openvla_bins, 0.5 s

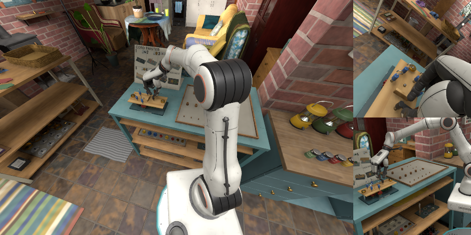R -158 -165 795, -4 61 79, -96 -24 13, 6, tips 22 47 176, 22 87 178, 9 62 103, -14 58 92, -31 57 83. Base. Head -6 51. Camera 645, 0 -62 -78

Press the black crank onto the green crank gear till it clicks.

126 135 123 128 128 128 12 128 128 128 128 128 128 128 128 128 128 128 128 128 128 128 128 128 128 128 128
